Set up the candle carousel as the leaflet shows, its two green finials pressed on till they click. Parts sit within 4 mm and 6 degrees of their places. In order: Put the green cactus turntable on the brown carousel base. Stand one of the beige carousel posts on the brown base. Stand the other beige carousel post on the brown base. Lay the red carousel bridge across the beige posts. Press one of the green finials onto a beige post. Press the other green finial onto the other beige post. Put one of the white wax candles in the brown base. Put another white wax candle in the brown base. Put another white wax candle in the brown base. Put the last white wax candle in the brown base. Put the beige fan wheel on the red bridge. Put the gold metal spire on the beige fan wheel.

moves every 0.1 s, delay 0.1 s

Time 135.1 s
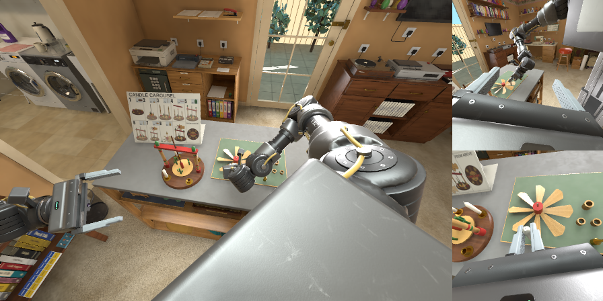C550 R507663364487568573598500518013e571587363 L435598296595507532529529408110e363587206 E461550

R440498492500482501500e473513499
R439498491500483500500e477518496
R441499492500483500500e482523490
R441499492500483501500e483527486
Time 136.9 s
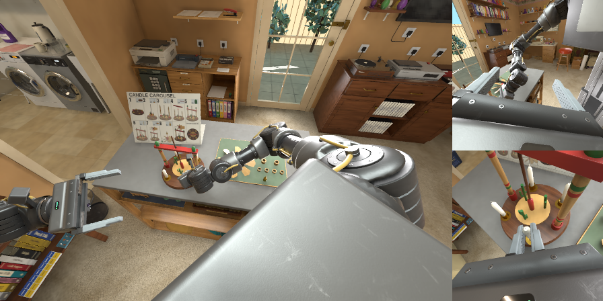C550 R454668356452568556576500565013e548607355 L435598296595507532529529409110e363587206 E461550

R499504501500501500500
R499506501
R500506501
R500506500
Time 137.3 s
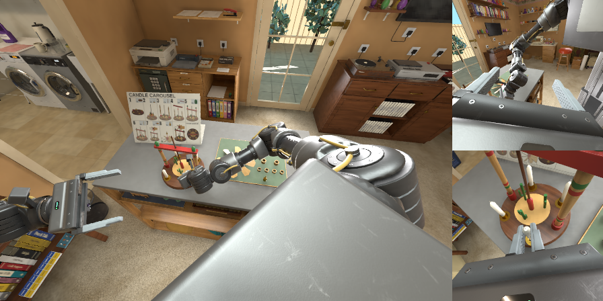C550 R453670356453568556577500564013e547608354 L435598296595507532529529409110e363587206 E461550

R500505500
R500506499
R500507500
R500506500
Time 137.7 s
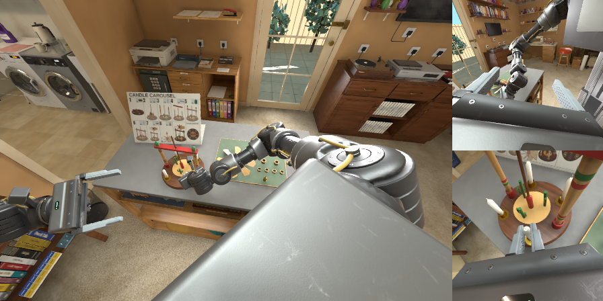C550 R453672356452568556577500564013e546608354 L435598296595507532529529409110e363587206 E461550

R500506500
R500504500
R500502500
hold
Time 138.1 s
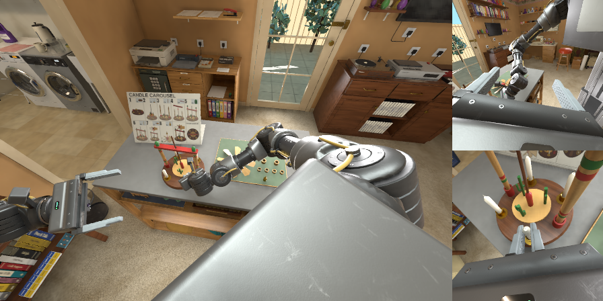C550 R453674356453568556577500564013e545608354 L435598296595507532529529409110e363587206 E461550

hold
hold
R500500500500500500519
hold
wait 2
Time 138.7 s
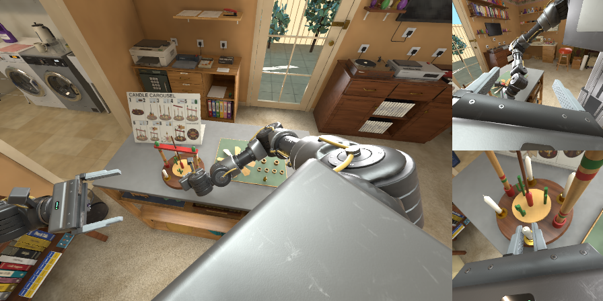C550 R453674356453568556577500564032e545608354 L435598296595507532529529409110e363587206 E461550

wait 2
R501499499
R503496497
R505492494
R508488490
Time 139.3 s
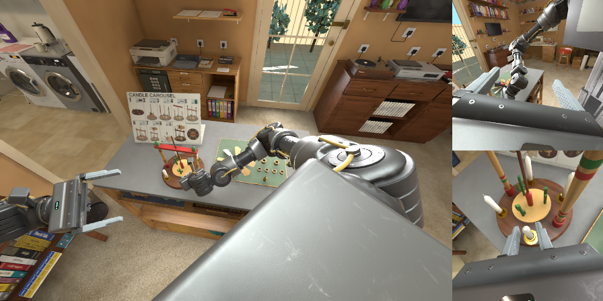C550 R454674356453568556577500564032e546608354 L435598296595507532529529409110e363587206 E461550

R510485487500500500520
R512482486
R514483486
R517488493
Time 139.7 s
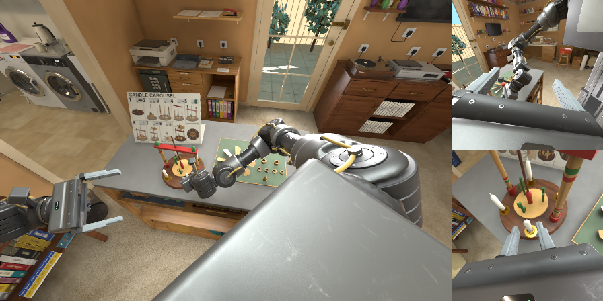C550 R458668351453568556577500564043e547604357 L435598296595507532528529409110e363587206 E461550

R521495502
R530500511500498499500
R539502517499497499500e530475512
R546503520499496499500e543478508
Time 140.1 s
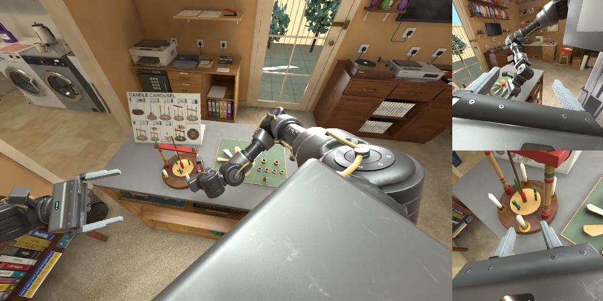C550 R467665351452568556576500565052e549596362 L435598296595507532529529409110e363587206 E461550

R551503521498497499500e556485500
R552503521499498499500e558487496
R551503521e554486493
R550503522500502500500e546485492
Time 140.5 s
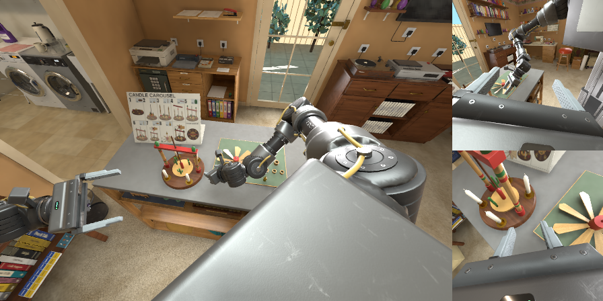C550 R486666360451570553573500568052e569588363 L435598296595507532528529408110e363587206 E461550

R550503523500505500500e545487488
R550504523501508500500e542493485
R548504522502509501500
R542503519502509501500
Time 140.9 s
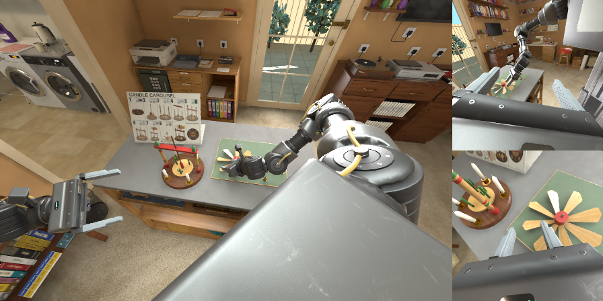C550 R509667370455569557578500562052e591582357 L435598296595507532529529408110e363587206 E461550

R533503517501509501500
R520506515501507501500
R509509515501505500500
R501509512
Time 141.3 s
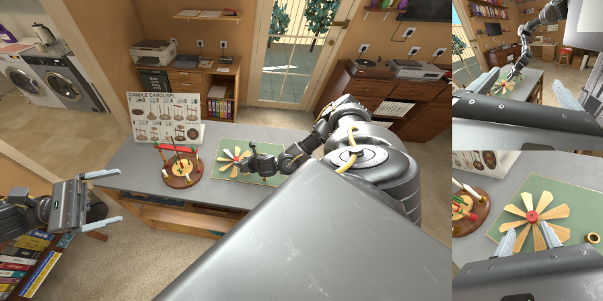C550 R520669377460568562584500554052e595582355 L435598296595507532528529409110e363587206 E461550

R498507508
R499504503
R500502501
hold
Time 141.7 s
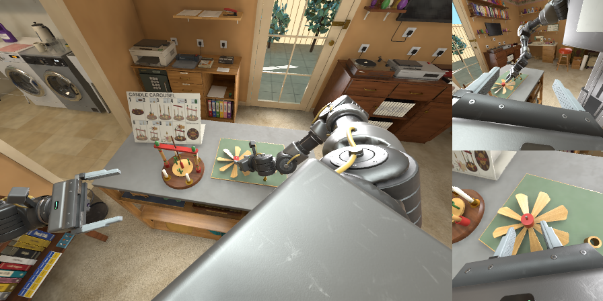C550 R520672380462568563585500552052e594582356 L435598296595507532529529408110e363587206 E461550

hold
hold
R498503503
R496506506
R493510510500500501500
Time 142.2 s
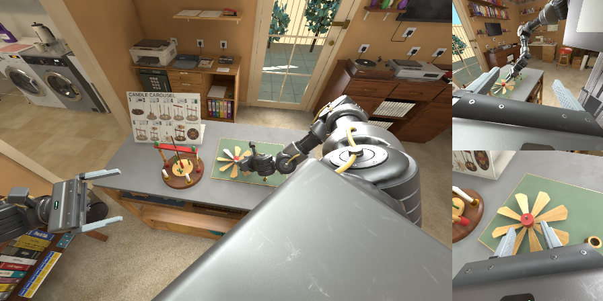C550 R520672380462568563585500552052e594582356 L435598296595507532529529409110e363587206 E461550

R491514513
R492514513
R493511511
R496508508
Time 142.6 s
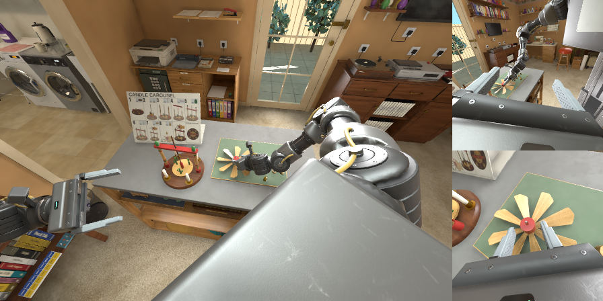C550 R516677385461567563585500553052e590585357 L435598296595507532529529408110e363587206 E461550

R496506505
hold
hold
hold
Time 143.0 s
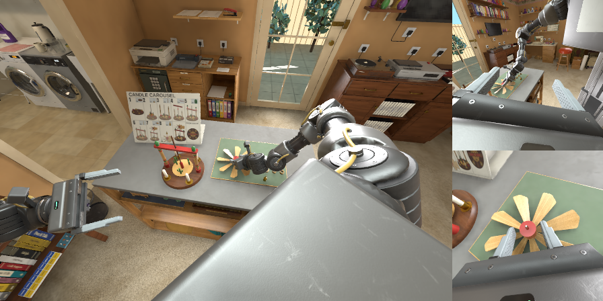C550 R515680387461567563585500553052e587586358 L435598296595507532529529409110e363587206 E461550

R501500500500500500470
hold
hold
hold
hold
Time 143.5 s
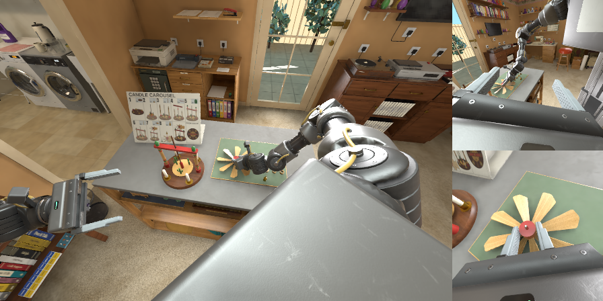C550 R515680387461567563585500553031e587586357 L435598296595507532529529408110e363587206 E461550

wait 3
R500494501e499493503
R500488501500500499500e502490503
R500482501
R498479499
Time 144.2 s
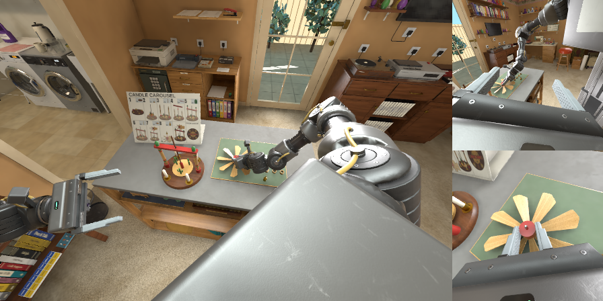C550 R515678387461567563585500552030e588584358 L435598296595507532529529409110e363587206 E461550

R493469499500498500500
R488461499500496500500
R483454498500493500500
R479451498500492500500
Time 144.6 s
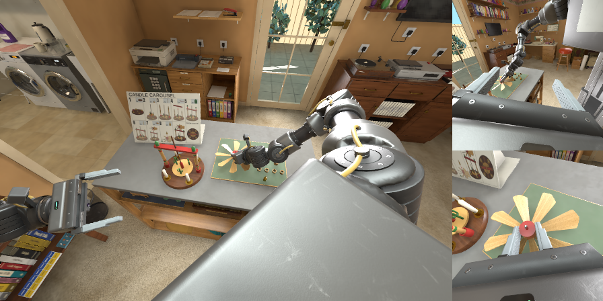C550 R512664387459568561583499556030e593575358 L435598296595507532528529408110e363587206 E461550

R477448498499492500500
R477449498499492500500e503470505
R477448498500492500500
R476450497500491500500
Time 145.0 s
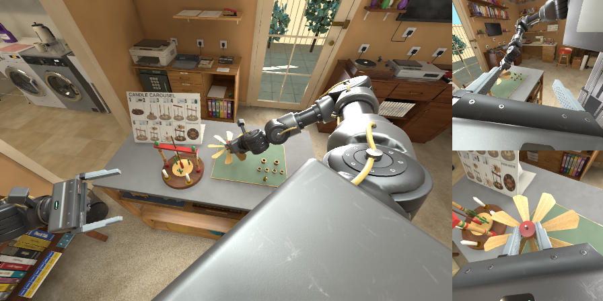C550 R504646386453568557577500564030e595567359 L435598296595507532528529408110e363587206 E461550

R473453496500490500500
R470454496500490500500
R467459496500490500500
R466464495500489500500
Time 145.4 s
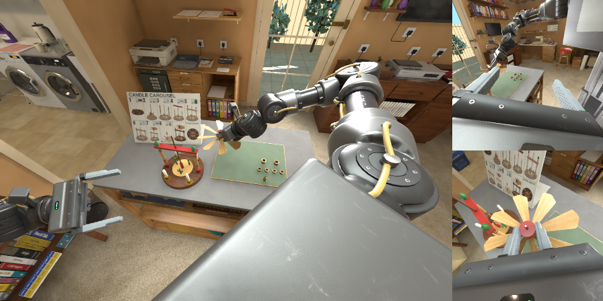C550 R494627385446567550568500573030e592558362 L435598296595507532528529408110e363587206 E461550

R464470494499488500500e476481511
R462474493499487500500
R460480493500487500500
R459485492500487500500
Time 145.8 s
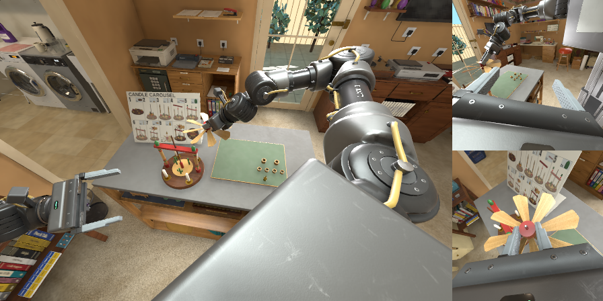C550 R477612382438568539553500585030e580549367 L435597296595507532528529408110e363587206 E461550

R455490491500486500500
R451492490500485500500
R449494489500484500500
R451494489500485501500
